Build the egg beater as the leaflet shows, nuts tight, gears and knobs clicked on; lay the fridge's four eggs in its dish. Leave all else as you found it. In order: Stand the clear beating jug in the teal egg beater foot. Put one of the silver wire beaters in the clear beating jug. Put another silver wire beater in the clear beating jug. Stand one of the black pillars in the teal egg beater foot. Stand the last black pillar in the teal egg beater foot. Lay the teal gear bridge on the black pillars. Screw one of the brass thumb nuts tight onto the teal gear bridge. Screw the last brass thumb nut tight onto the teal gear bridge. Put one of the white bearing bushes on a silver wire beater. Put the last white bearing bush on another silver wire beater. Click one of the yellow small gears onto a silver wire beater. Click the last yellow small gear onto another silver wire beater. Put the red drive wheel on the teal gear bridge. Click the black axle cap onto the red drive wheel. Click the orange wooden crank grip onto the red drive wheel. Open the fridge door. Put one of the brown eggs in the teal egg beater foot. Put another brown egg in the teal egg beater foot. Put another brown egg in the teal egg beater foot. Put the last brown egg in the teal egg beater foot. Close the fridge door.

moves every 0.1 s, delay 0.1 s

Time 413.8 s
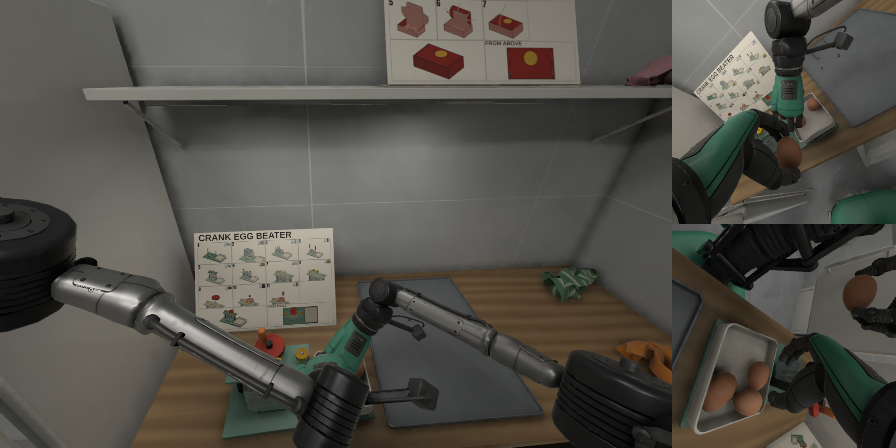C528 R499638347458584534461518409049t515514625i524578625m506579626r490541561l478540554e575577291 L500616312500600500513500401049t515486625i524421626m507423625r490457556l478458551e425536300 E500528

R538467492r500500502l501499504 L501500501500501500500
R548475491r500500502 L503504506501507500500
R551479491r500500502e539487483 L505508512501514500500
R551481490r500500502l500500501 L505510516501518500500
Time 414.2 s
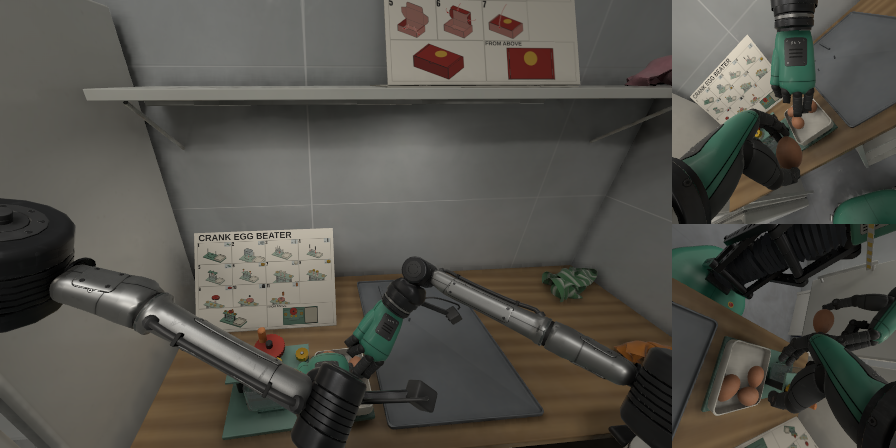C528 R515625344458584534461518409049t515514625i524578625m506579626r490541564l479539559e590571288 L500617314499600501506501400049t515486625i524421626m507423625r490457556l478458551e424536300 E500528

R549481491 L505510517501519499500
R544484492r500499501 L505510517501518499500
R536487493r500499501 L505511516501518499500e494497498
R521492496 L505511517501519499500
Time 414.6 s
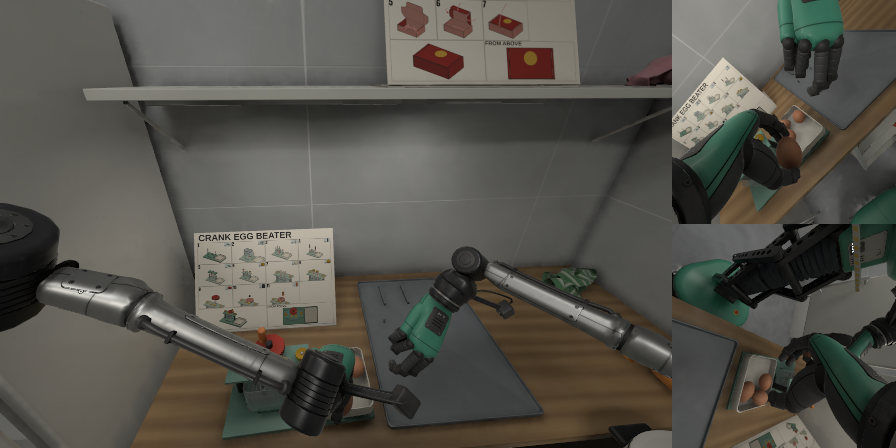C528 R533618341458584534461518409049t515514625i524578625m506579626r490541565l479539559e604566279 L502621320500600501483501401049t515486625i524421626m507423625r490457556l478458551e420536299 E500528

L505510517501519499500
R500502500 L505512516501518499500
L505511517501518499500
L506510517501518499500
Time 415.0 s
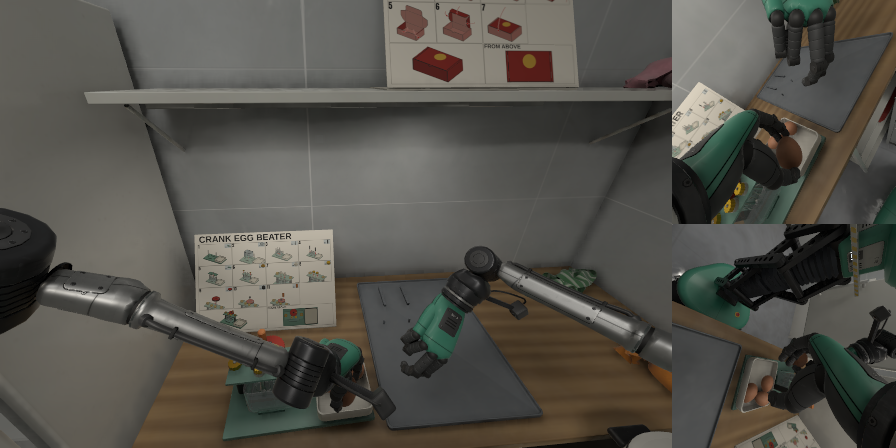C528 R538618340458584534462517409049t515514625i524578625m506579626r490540566l479539559e607565277 L505627327501600503457503410049t515486625i524421626m507423625r490457556l478458551e419537299 E500528

L506510516501518499500
L505508513501515499500e506497502
L503506510501511499500
L502502506501506499500
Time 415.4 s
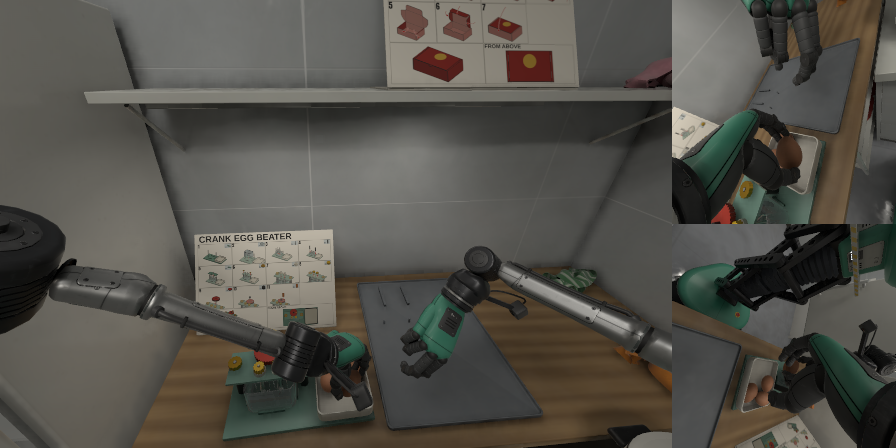C528 R538618340458584534462517409049t515514625i524578625m506579626r490540566l479539559e607565277 L507632334503600503435504424049t515486625i524421626m507423625r490457556l478458551e420537299 E500528

hold
hold
hold
L499511504500503500500
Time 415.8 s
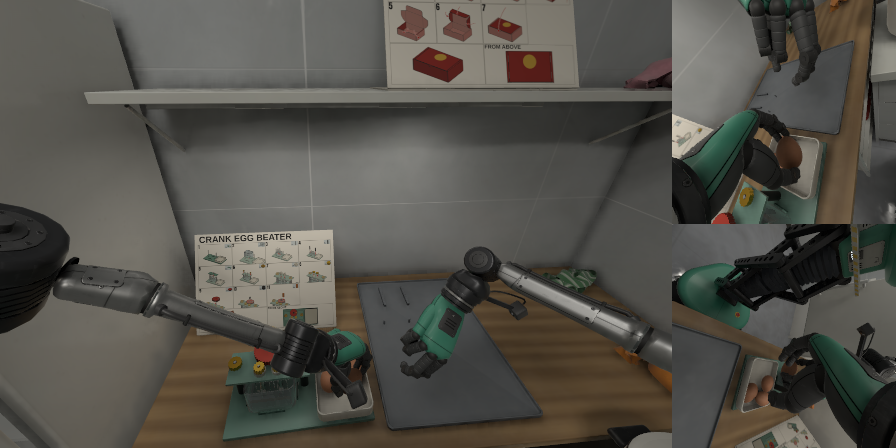C528 R538618340458584534462517409049t515514625i524578625m506579626r490540566l479539559e607565277 L508632335504600504432505427049t515486625i524421626m507423625r490457556l478458551e421536299 E500528

L498523508501507499500
L496532511501509499500
L495533512501509499500
L496531509500506499500
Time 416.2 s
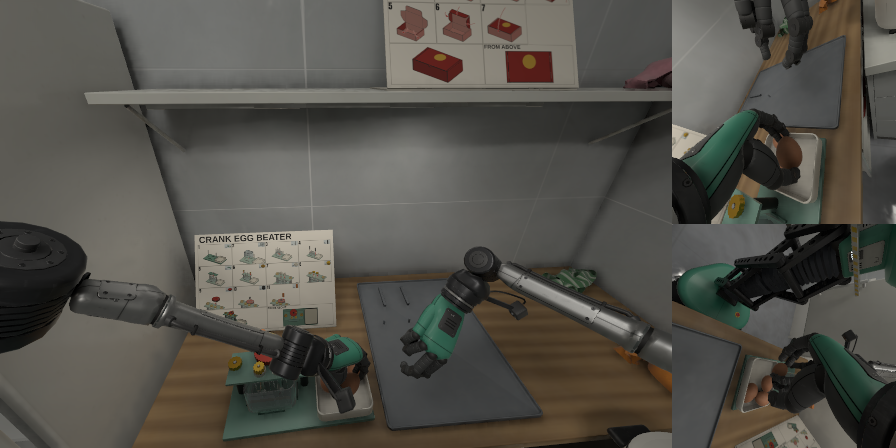C528 R538618340458584534462517409049t515514625i524578625m506579626r490540566l479539559e607565277 L507640338505600504427506432049t515486625i524421626m507423625r490457556l478458551e422542300 E500528

L499527505500503499500
L500523501
L500521500501500500500
L500517500
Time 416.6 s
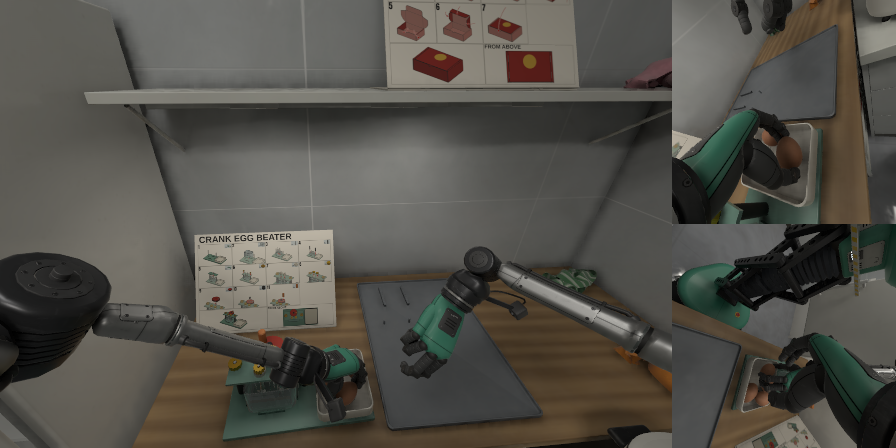C528 R538618340458584534462517409049t515514625i524578625m506579626r490540566l479539559e607565277 L506653341506600504423507437049t515486625i524421626m507423625r490457556l478458551e425551300 E500528

L500512500t500491499i499504499m500505498
L500505500t500497500i500501500m500502500
Lt500501500i500499500m500499500
Lt500501500i500499500m500499500
